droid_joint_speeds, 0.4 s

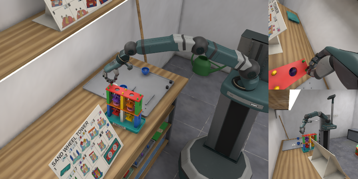R joints 55 59 42 44 -4, 515 -625 282, -4 0 -100, 61 -79 -2, 13, tips 15 31 124, 22 59 125, 4 60 126. Torso joints 674. Base. Camera 1499 190 1332, -63 -42 -66, -58 82 3

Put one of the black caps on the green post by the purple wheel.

[0.00, 0.02, 0.02, -0.04, 0.00, 1.00, 0.000, 0.000, 0.000, 0.000, 0.000, 0.000, 0.000, 0.000, 0.000, 0.000, 0.000, 0.000, 0.000]
